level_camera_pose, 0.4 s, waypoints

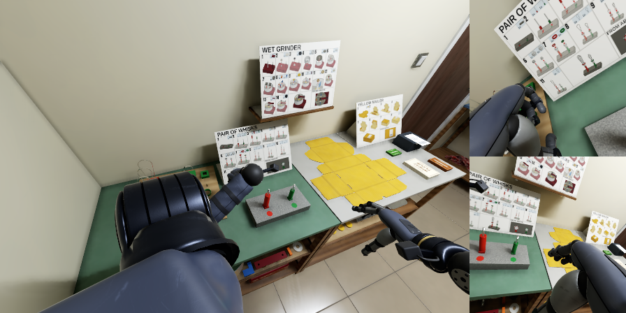R 361 490 240, -24 93 27, 19 -23 95, 96, tips 15 -12 123, 21 106 124, 4 106 125, -13 107 122, -28 104 102. L 28 619 491, -1 100 1, 39 1 -92, 22, tips 16 -21 106, 17 -72 107, 6 -44 74, -10 -40 66, -21 -39 59. Base. Head 61 42. Camera 770, 0 67 75, 100 0 0
R590623310476593527519477595096t500500500i500500500m500500500r500500500l500500500 L507655373499600501539501408022t500500500i500500500m500500500r500500500l500500500 B500500500 E500500

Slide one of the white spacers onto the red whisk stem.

L486660371499600500563500423021t500500501
